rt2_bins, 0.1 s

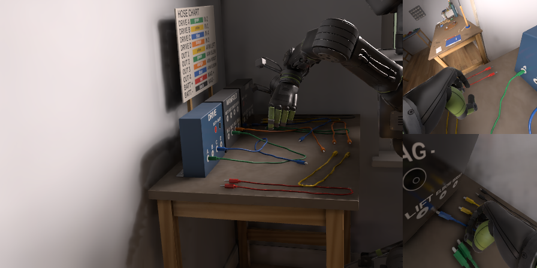R 507 -287 -3, 18 1 -98, 8 -100 0, 0, tips 18 37 107, 20 50 108, 7 44 67, -10 40 59, -21 40 54. L 399 282 137, 24 0 -97, 1 -100 0, 9, tips 18 -30 107, 18 -64 108, 7 -43 74, -10 -40 66, -21 -39 59. Base. Camera 142 1651 504, 32 -91 -26, -95 -31 -7

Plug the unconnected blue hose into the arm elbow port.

0 122 128 129 128 128 128 255 128 129 128 128 128 128 128 128 127 128 128 128 128 128 128 128 128 128 128 128 128 231 128 128 128 128 128 128 128 128 128 128 128 128 128 128 128 128 128 128
